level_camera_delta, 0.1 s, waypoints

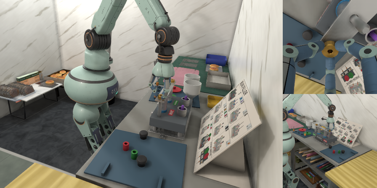R 106 347 778, 0 100 0, 97 0 -23, 23, tips 0 -19 146, 16 9 146, -18 12 146. Base. Camera 543, 2 41 91, 100 -5 0

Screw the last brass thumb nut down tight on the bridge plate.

R499499499500553500485t500507497i489495495m509493495 B499500500
